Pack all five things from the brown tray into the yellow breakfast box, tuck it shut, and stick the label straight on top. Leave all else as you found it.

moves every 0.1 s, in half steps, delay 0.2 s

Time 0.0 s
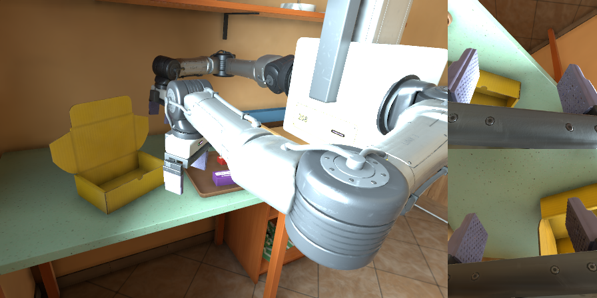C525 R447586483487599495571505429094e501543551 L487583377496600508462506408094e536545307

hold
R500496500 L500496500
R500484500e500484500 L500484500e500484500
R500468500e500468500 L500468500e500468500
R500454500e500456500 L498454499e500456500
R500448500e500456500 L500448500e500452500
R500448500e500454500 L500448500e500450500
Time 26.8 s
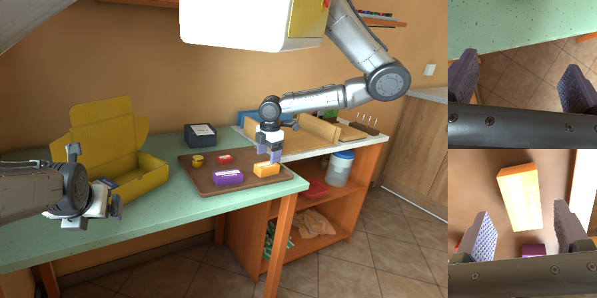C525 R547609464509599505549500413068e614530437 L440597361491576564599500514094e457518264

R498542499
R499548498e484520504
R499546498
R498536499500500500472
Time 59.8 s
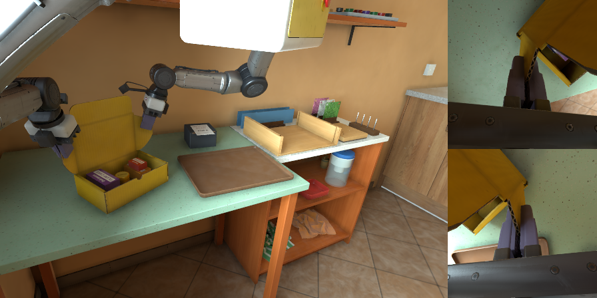C525 R438588461467594489467500594002e528549499 L403588406497594535600500506002e422536311

R498502479500568500500 L518502509499434498500
R496502478502566501500 L518500509500434500500
R498504477503566505500 L520502510503434503500
R500506477505562512500 L522506510508438508500
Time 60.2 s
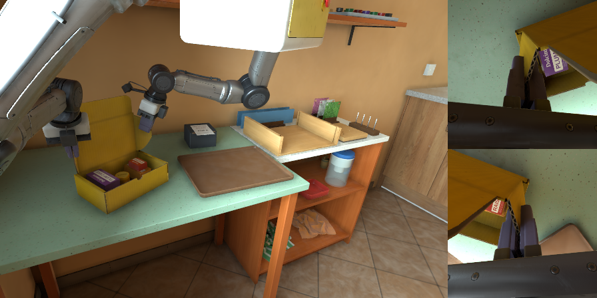C525 R439588457466594505514500599002e529556486 L407588408482594530586500552002e430543313

R509512475512552526500 L526512503518448519500
R518520474521538539500e549518455 L531520494527462530500
R527530476528520549500e568512473 L533528484534480542500
R531536479533508553500e575506483 L532534480536492549500
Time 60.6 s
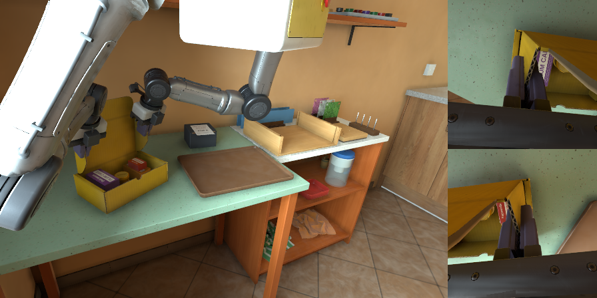C525 R439589451461588527557500582002e533563470 L411589409460588525552499585002e445554316

R529540483535502553500e569502484 L528538481534498551500
R525542484534500551500e555500482 L523540484534500551500
R520538489530498543500e536502483 L518536488528502541500
R515530492522500533500e518502486 L513528491521502531500
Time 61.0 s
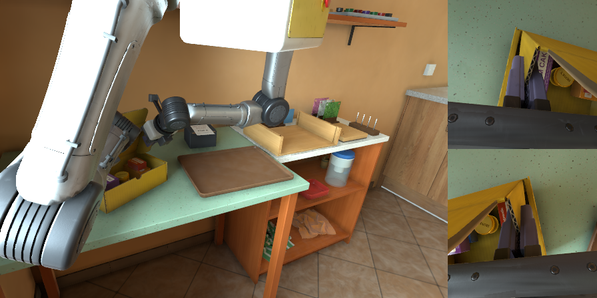C525 R445596447435560547561505579002e546564466 L418596406431559541548495587002e463557306

R507516496512500518500e506502491 L505516495510500515500
R502508499504500507500 L502506499505500505500
hold
hold
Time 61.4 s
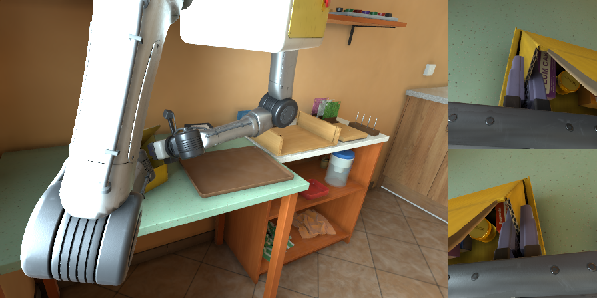C525 R447600446425540553560506580002e549564464 L420601404422539548550494586002e471558305

L500500500500500500526
hold
hold
hold
hold
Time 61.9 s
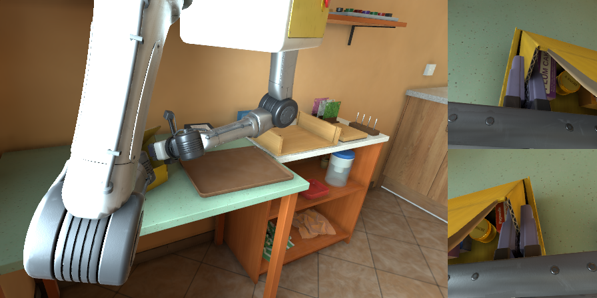C525 R447601446425539553560506580002e549564464 L420601404421538548550494586006e471558306

L502500499
hold
hold
L501498498
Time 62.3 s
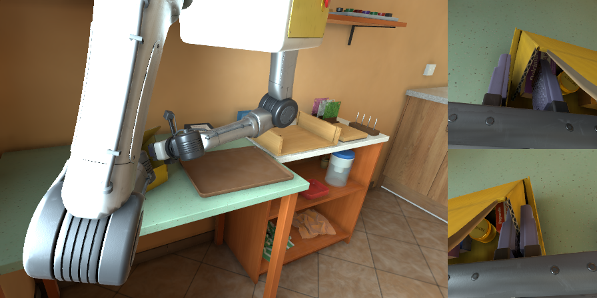C525 R447601446425539553560506580002e549564464 L420601404421539548550493586028e471558305

L513492489498502499500
L529484477496504499540
L534474459491512495540e488470445
L523468446486524490540e457450424
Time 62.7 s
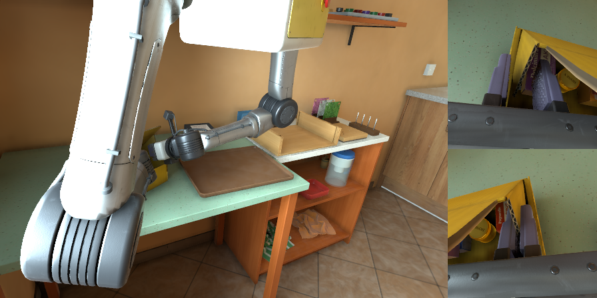C525 R447601446425539553560506580002e549564464 L423599402422539549551494586028e472557302

L485472442478538482540e400422417
L451482443470550473540e352396426
L435486457469554471540e337384451
L445492475471550471540e355396483
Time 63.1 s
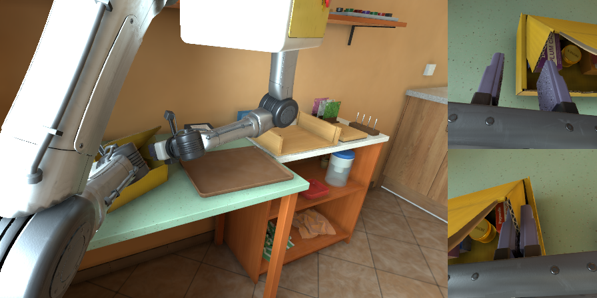C525 R448601446425539553560506580002e549564464 L424594393437553557566498575046e463548290

L459498491474544472535e378410508
L465502501474542474500
L468504510474544474500
L474504520474544474500
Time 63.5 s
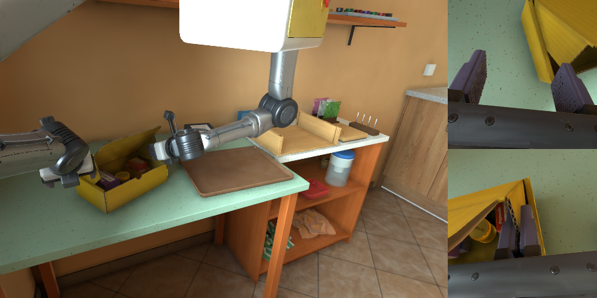C525 R447601446425539553560506580002e549564464 L413593388474576560589495546086e428523286

L477504525474542474500
L478506529474544474500
L475506531474544474500e442478584
L474506534472546474500e458498586
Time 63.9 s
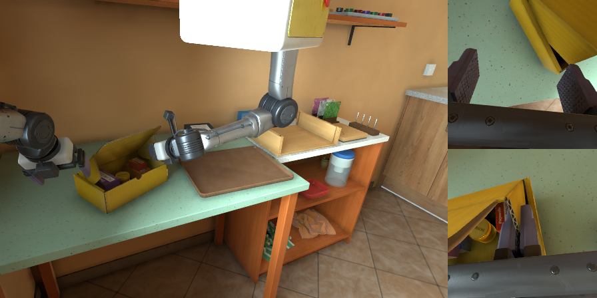C525 R447601446425539553560506580002e549564464 L408595392505588548597484519094e410512300

L473506538467554468500e464512610
L469504545462564463500
L474502549461568460500
L488502553461566460500
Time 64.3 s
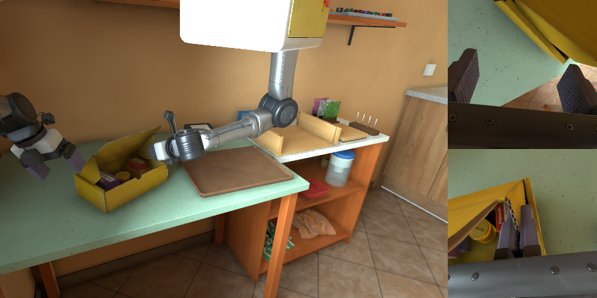C525 R447601446425539553560506580002e549564464 L403596398534591524594467493094e404513314

L513502568469552469500
L535502586477538479500
L552506591481530486500
L561506589483526487500e551516638
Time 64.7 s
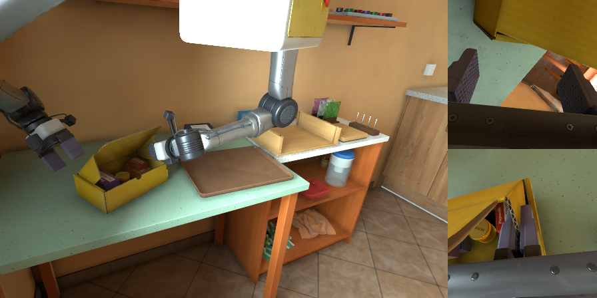C525 R447601446425539553560506580002e549564464 L403596413559579482572439467094e403518356

L561504579485522488500e558510628
R500500500500500500526 L555504571488520491500e567508618
L545508549493514494500e556510584
L534516526497510497500
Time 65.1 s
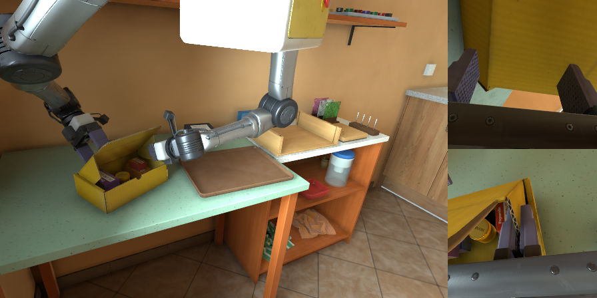C525 R447601446425539553560506580002e549564464 L414597428561571465561430464094e411521377

L524520502
R502498494 L522520496501502502500
R516492488 L514516495
R533482478501498498500
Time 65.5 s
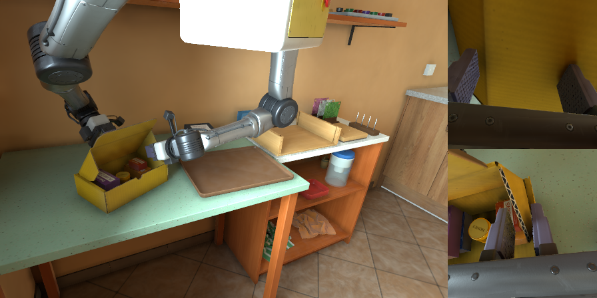C525 R447601446425539553560506580028e549564464 L421600433560569460557428461094e420523389

R554470463502496494500
R562460447498496491500
R561454430492496483500e538498473
R546448421486496475472e521502460 L502502499
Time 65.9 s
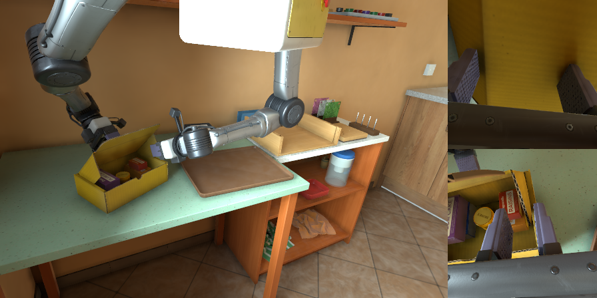C525 R457595438425542552558504581028e557563462 L422601433560569460557428461094e420524388

R515440423482496468500e493508442
R487436426478498465500e464514426
R457436438480498466500 L501504498502498507500
R441442451482496468500 L503506497507498512500
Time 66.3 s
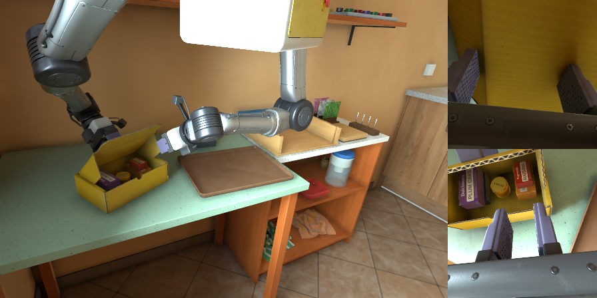C525 R462583423435562543557502582019e557565451 L422601433560569460558428461094e420524388

R446452462485496473500 L503506497509500513500
R462466473489498480500 L503506497508500510500
R483484487 L503506497504500507500
R495494496499500498500 L502504499
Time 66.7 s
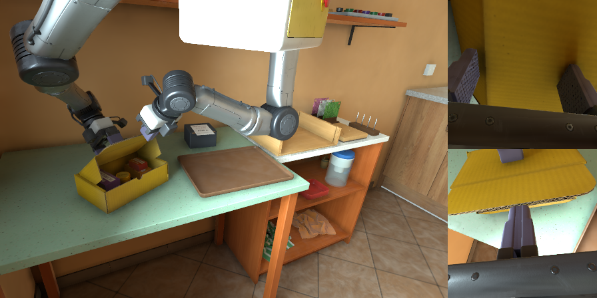C525 R452574415446577535555500584000e545566439 L422602432555575463562434459094e417523384

hold
R500500500
L502502501500500500500
R494508507 L502502499499498498500
R487514511 L502502499496498493500
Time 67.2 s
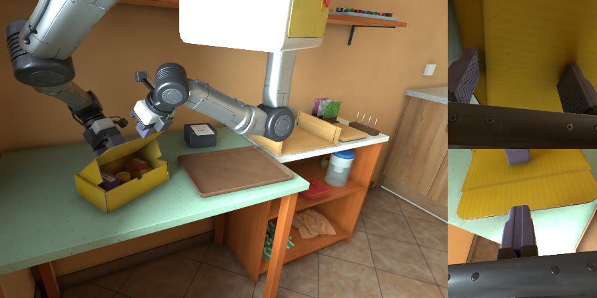C525 R451572414448579534555500584000e541566436 L423602432554576464564435458094e415523382

R486516513 L502502499
R490516508
R495516503501500502500
R498516499504498507500e506502516
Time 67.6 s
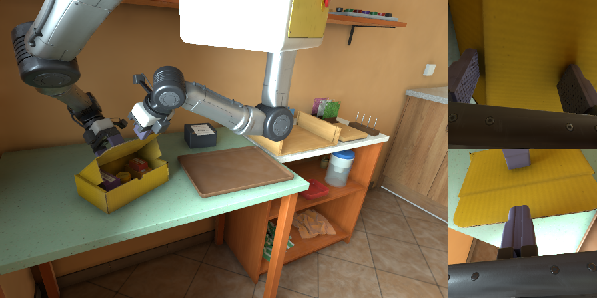C525 R448575416448578534555500584000e540566437 L423602432557573463561432460094e417524384

R500524500507500512500e511502522
R499530502509500513500
R504542501510500515500 L504502499500500500500
R504552499512500518500 L507502498501500502500
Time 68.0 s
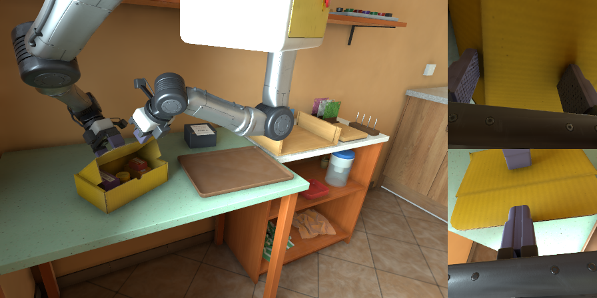C525 R449578415444574536555500584000e542566440 L422602432556574463562433459094e417523384

R501562502514500518500 L509504496503500505500
R496562505513500520500 L509504496503500505500
R491558510512500518500 L510506494503500503500
R489556511509500513500 L512508495503500505500
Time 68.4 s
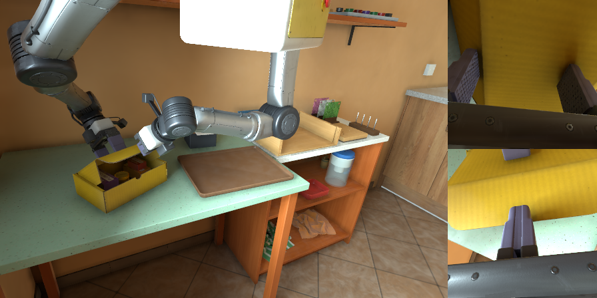C525 R451588414436565542554500584000e547566442 L422603432553577465564436458094e415523382

R484550514e484500514 L510508494505500505500
R481544516e478500513 L509508496505500505500
R479532515
R482520514
